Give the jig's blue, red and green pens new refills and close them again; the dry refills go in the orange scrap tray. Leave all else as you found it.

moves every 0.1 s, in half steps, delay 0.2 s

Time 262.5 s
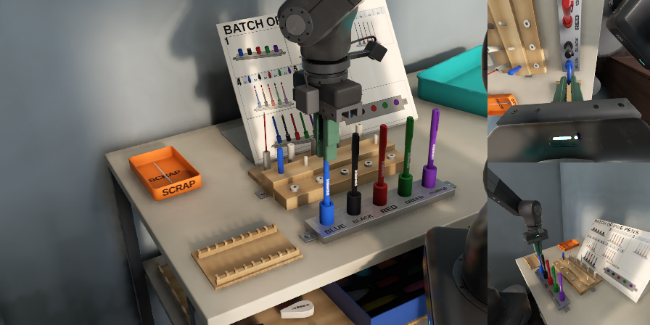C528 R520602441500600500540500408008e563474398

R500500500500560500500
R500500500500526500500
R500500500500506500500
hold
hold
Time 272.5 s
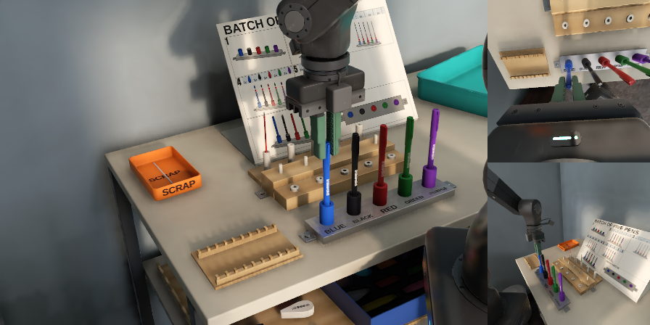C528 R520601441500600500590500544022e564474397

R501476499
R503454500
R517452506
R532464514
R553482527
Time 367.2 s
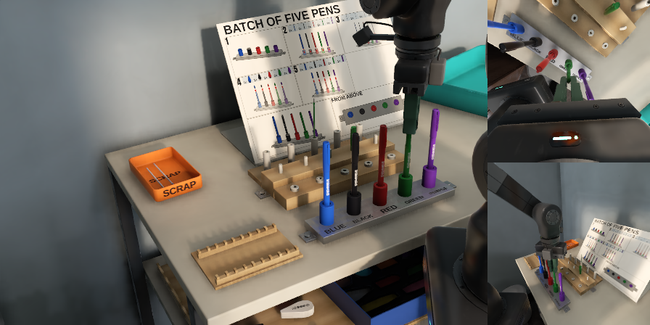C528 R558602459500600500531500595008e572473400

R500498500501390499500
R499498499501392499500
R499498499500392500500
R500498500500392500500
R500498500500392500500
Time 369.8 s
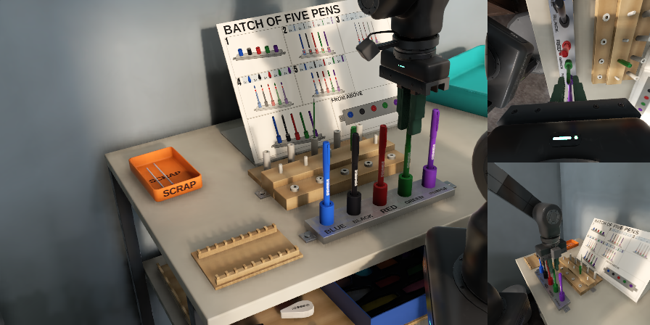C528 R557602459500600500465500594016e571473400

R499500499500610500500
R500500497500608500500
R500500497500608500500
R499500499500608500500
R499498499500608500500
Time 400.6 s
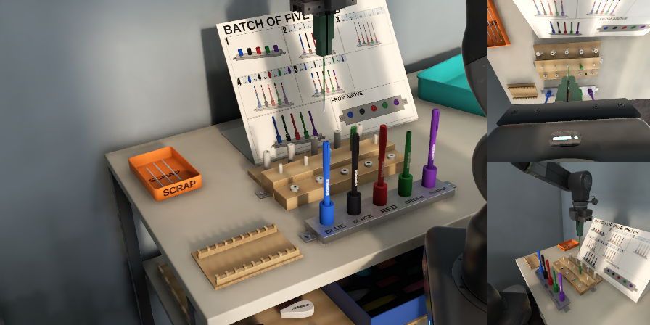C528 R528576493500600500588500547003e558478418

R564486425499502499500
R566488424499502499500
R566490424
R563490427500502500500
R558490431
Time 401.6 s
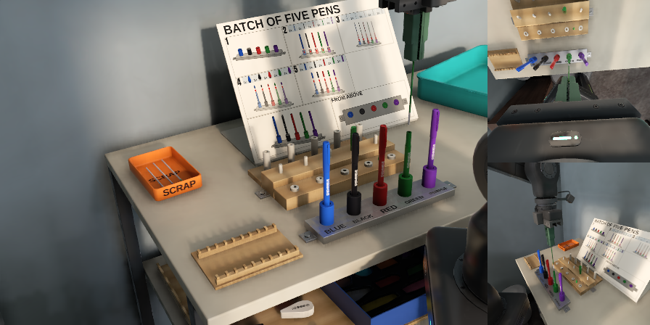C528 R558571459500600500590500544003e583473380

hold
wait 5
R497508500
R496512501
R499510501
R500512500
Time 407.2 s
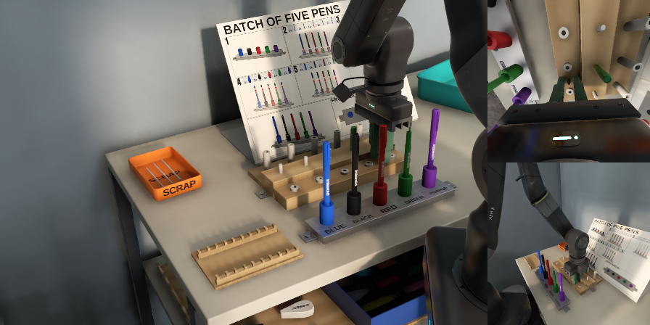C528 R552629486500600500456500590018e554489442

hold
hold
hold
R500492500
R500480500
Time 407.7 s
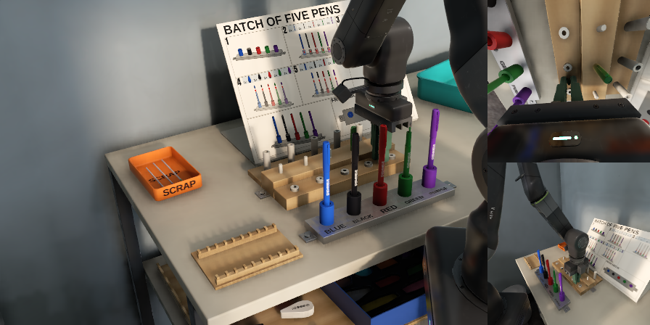C528 R552629485500600500456500590007e554489442

R502454496500484500500
R502424490500456500500
R503406480500436500500
R507402466500424500500
R510408449500420500500
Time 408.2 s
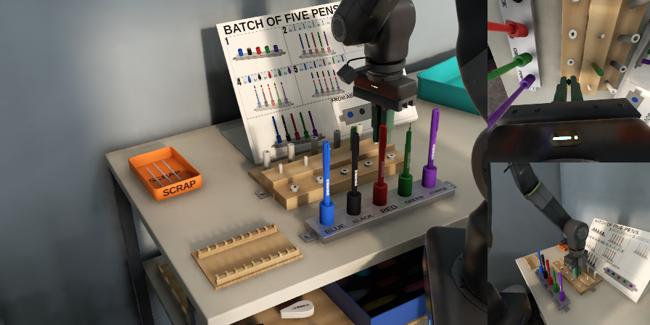C528 R552616484500600500438500578007e558484433

R512418434500420500500
R515432423500422500500
R518446420500430500500
R515468431497442500500
R508494454497456500500
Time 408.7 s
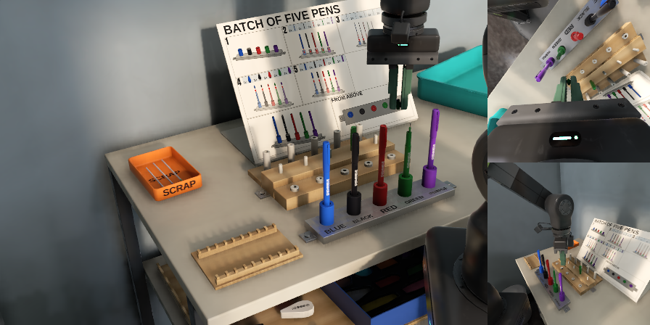C528 R556594468500600501401500515007e570474404

R502508476499474499500
R500506492500490500500
hold
hold
hold
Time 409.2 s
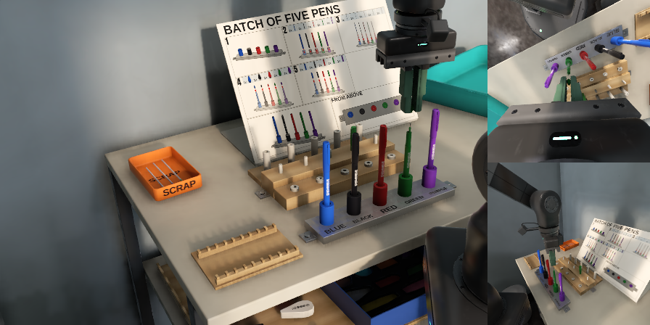C528 R558592459500600500401500486007e576473392

hold
R500510500
R501522499
R501524499
R500520500
R499518499
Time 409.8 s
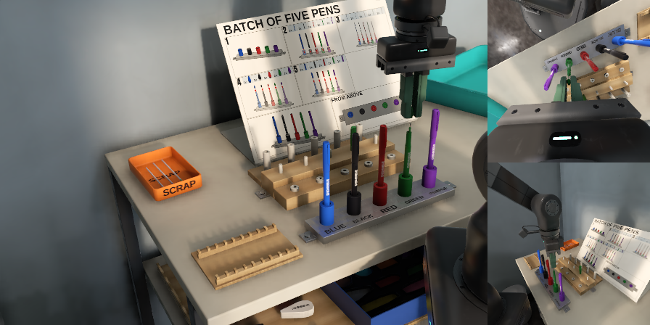C528 R558595459500600500401500487007e575473394

R499516499
R499514499
R500512497
R500510497
R499506499
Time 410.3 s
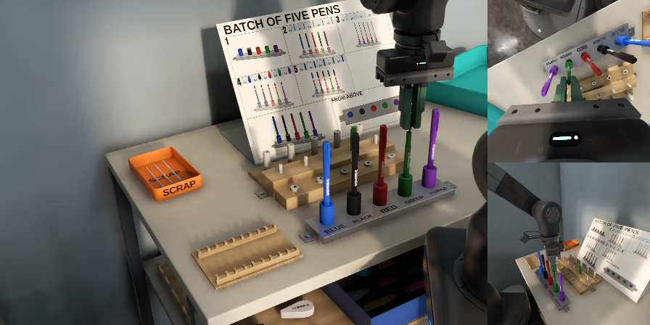C528 R558600459500600500401500487007e572473398

hold
R500502500
hold
hold
hold
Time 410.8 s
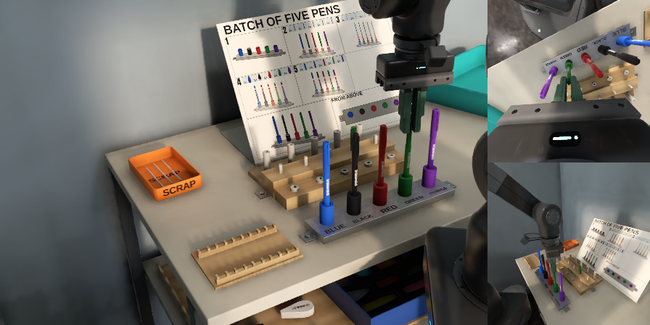C528 R558602459500600500401500487007e571473400

R499500499500530500500
R499500499500564500500
R499500499500588500500
R499500499500602500500
R499500499500608500500
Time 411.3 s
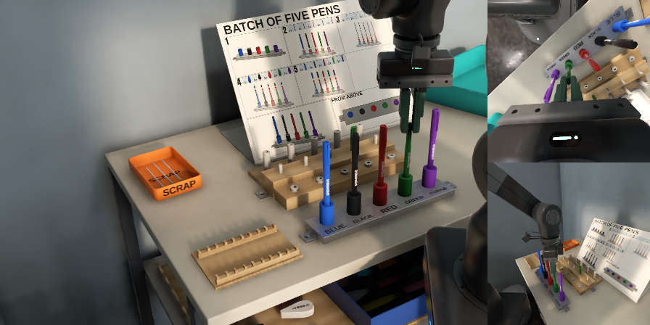C528 R558602459500600500402500519007e571473400

R499500499500608500500
R499500499499608499500
R499500499499608499500
R500500500500608500500
R500500500500608500500
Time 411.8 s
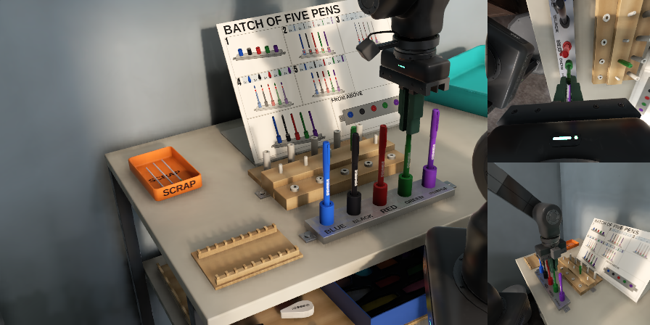C528 R557602459500600500465500594007e571473400

R500500500500608500500
R499500499500608500500
R499500499500608500500
R500500500500608500500
R500500500500608500500
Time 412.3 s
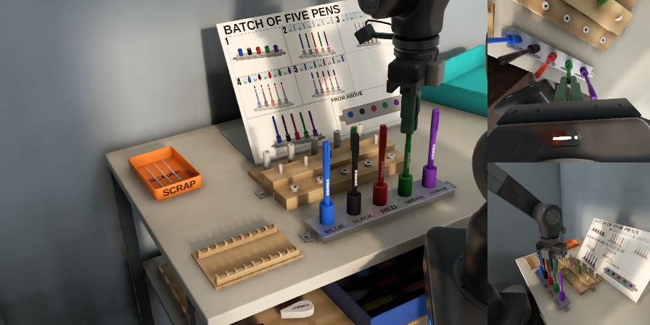C528 R557602459500600500563500578007e571473400

R500500500500608500500
R500500497500610500500
R500500497500610500500
R499500499500608500500
R500500500500608500500
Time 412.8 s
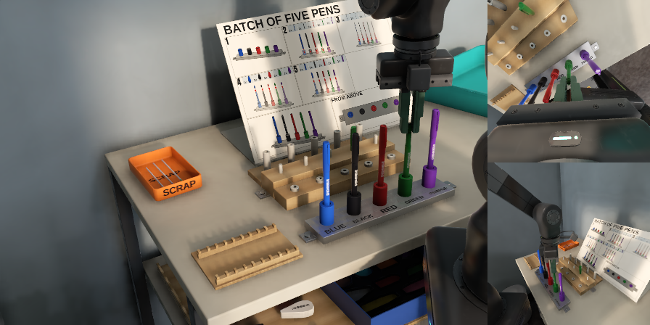C528 R557602459500600500599500485007e571473400

R500500500500608500500
R501500499500608500500
R500500497500608500500
R499500499500608500500
R499500499501608499500
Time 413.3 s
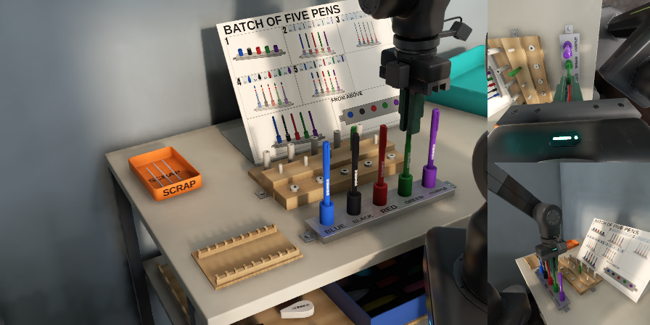C528 R558602459500600500537500407007e571473400

R499500499501606499500
R500500497500594500500
R501500499500576500500
R500500500500544500500
hold
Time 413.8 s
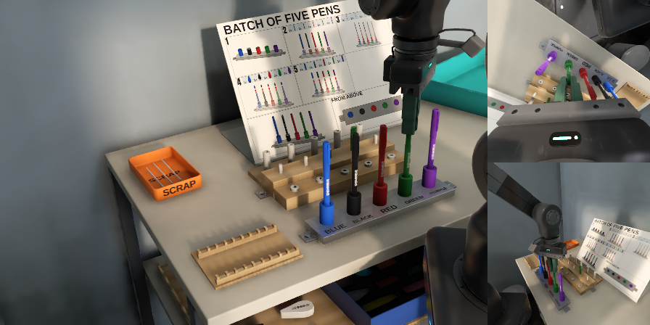C528 R558602459500600500446500416007e571473400

hold
hold
R499500499500500500508
hold
hold
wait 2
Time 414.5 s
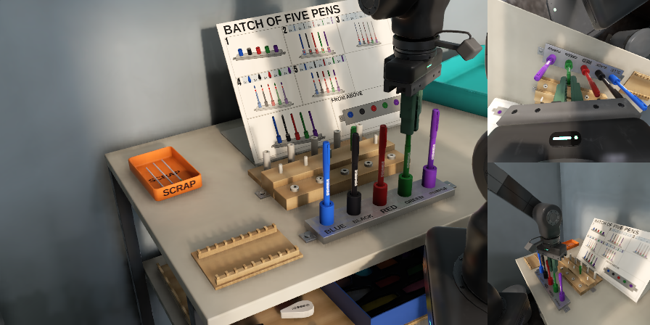C528 R557602459500600500435500424007e571473400

hold
R501500499500484500500
R501500499500454500500
R499498499500424500500
R499498499500404500500
R500498500500396500500
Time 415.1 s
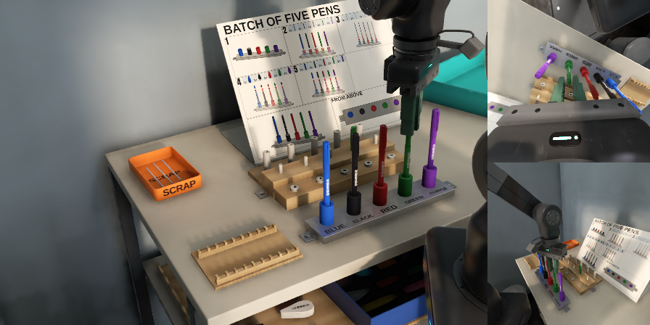C528 R558602459500600500449500414015e571473401

R500500500500392500500
R499500499500392500500
R500500497500392500500
R501498499500392500500
R500498500500392500500
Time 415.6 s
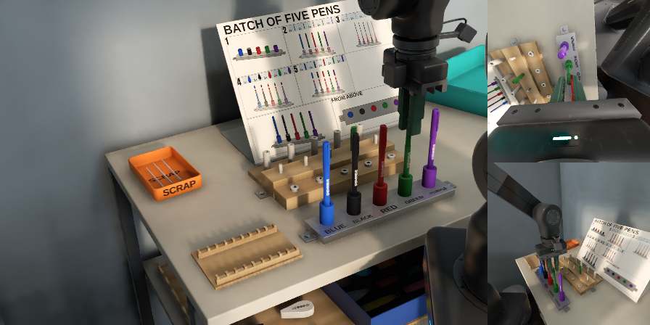C528 R557602459500600500543500410015e571473400

R499498499500392500500
R499500499500392500500
R499500499500390500500
R500500500500390500500
R500498500500392500500
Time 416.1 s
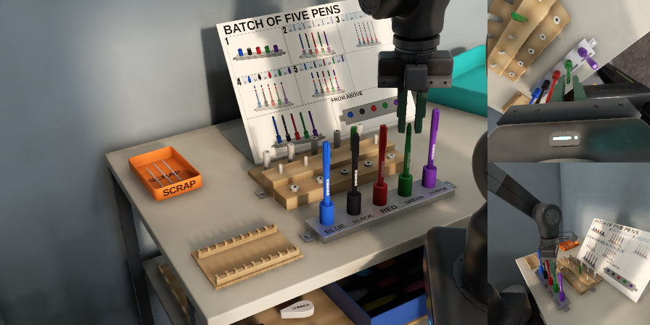C528 R557602459500600500600500491015e571473400

R500498500500392500500
R499498499500392500500
R500500497500392500500
R500500497500392500500
R500500500500392500500
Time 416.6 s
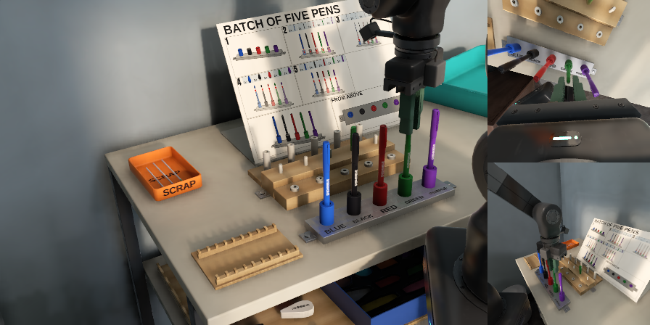C528 R557601459500600500558500581015e572473400

R500498500500392500500
R499498499501392499500
R500498497501392499500
R500500497500392500500
R500500500500392500500
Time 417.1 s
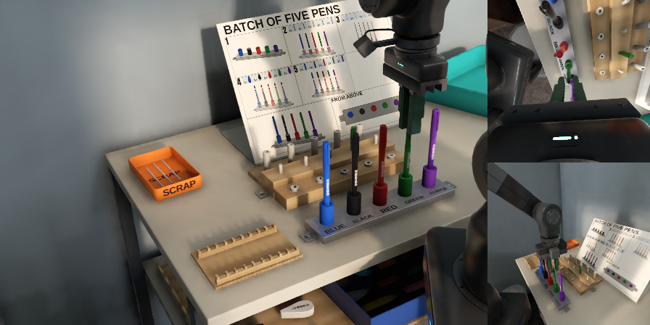C528 R557601459500600500460500592015e572473400

R500500500500390500500
R499498499500398500500
R499498499500414500500
R500500500500440500500
R500500500500474500500
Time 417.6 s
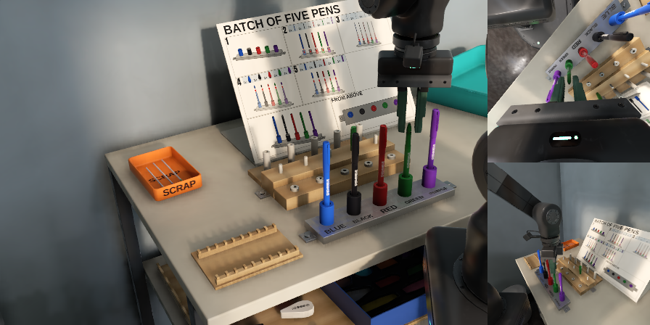C528 R557601459500600500401500514015e572473400

hold
R500498497500500500500
hold
hold
R500500500500500500491
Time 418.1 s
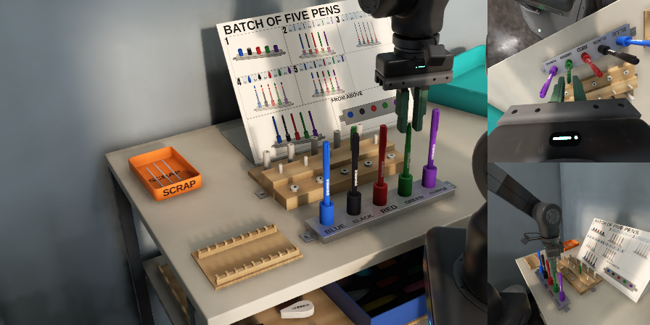C528 R557601459500600500401500486015e572473400

hold
hold
hold
hold
hold
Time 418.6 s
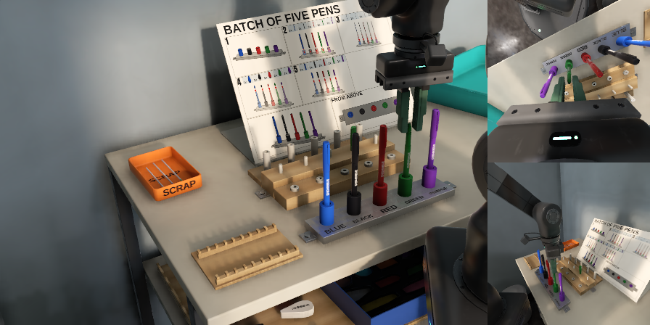C528 R558601459500600500401500486008e572473400

R499500499500518500500
R499500499500548500500
R499500499500574500500
R500500497500594500500
R500500497500606500500
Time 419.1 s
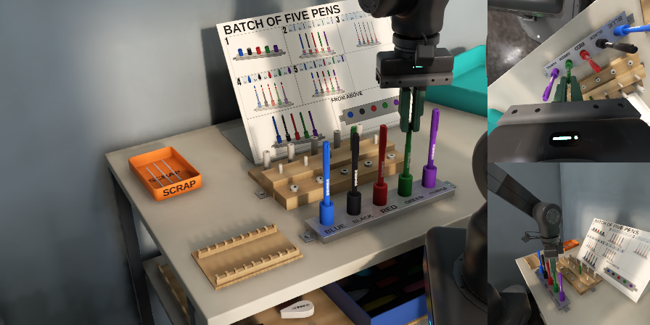C528 R557601459500600500401500511007e572473400

R500500500500608500500
R500500500500608500500
R499500499500608500500
R499500499500608500500
R499500499500608500500
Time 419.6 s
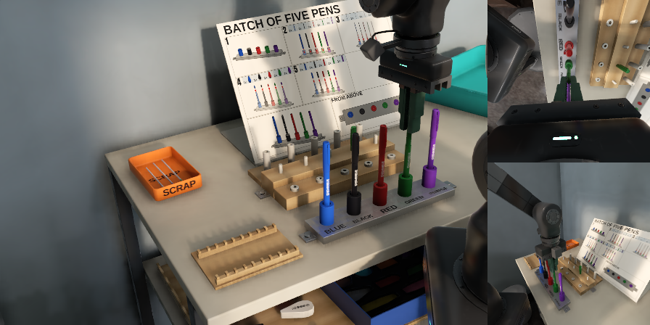C528 R558601459500600500456500590007e572473400

R501500499499608499500
R501500499499608499500
R499500499500610500500
R499500499501610499500
R500500500500608500500
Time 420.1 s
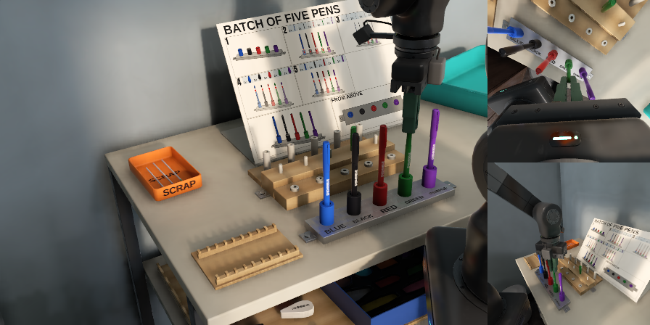C528 R558601459500600500555500584007e572473400

R500500500500608500500
R499500499500608500500
R499500499500608500500
R500500497500608500500
R499500499500608500500
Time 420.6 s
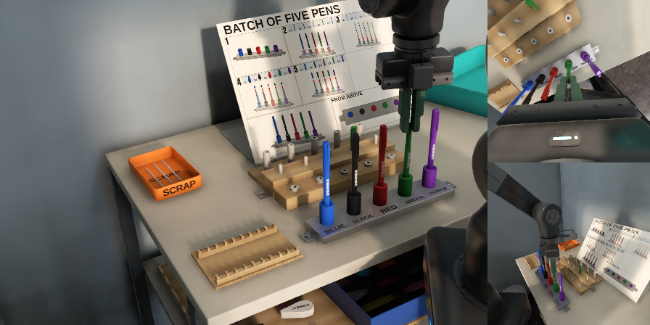C528 R557601459500600500600500495007e572473400

R499500499500608500500
R500500500500608500500
R500500500500608500500
R499500499500610500500
R499500499500610500500
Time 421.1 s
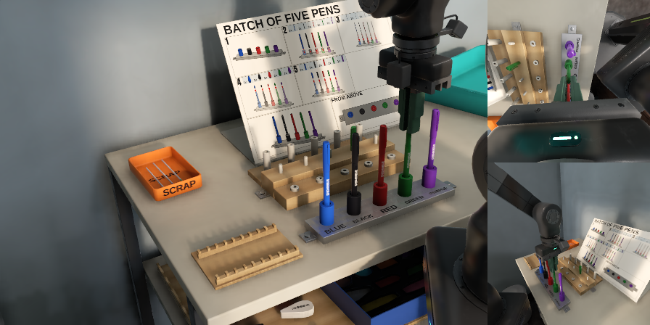C528 R557601459500600500547500412007e572473400

R500500500500608500500
R500500500501600499500
R500500497501586499500
R500500497500560500500
R500500500500526500500
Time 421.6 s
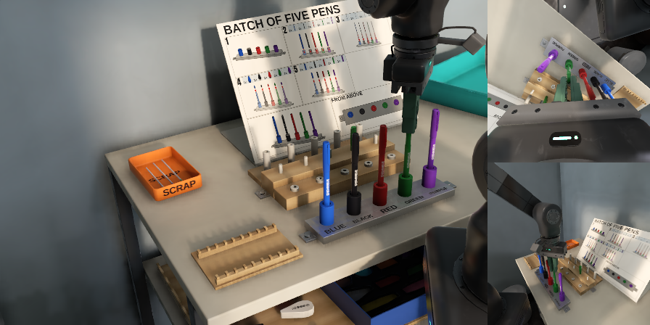C528 R557601459500600500451500413007e571473400

R500500500500506500500
hold
hold
R499500499500500500508
hold
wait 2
